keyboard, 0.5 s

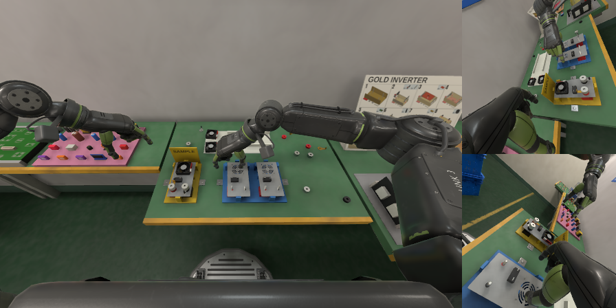R -7 432 310, 0 100 0, -100 0 -2, 46, tips 15 5 124, 15 88 126, 6 43 74, -10 40 66, -21 39 60. L -303 354 320, 0 100 0, -81 0 -58, 59, tips 15 4 124, 15 -97 125, 7 -44 74, -10 -40 66, -21 -39 59. Base. Head 0 50. Camera 501, 0 77 64, 100 0 0

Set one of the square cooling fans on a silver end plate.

R> a61 f10 w109 q1
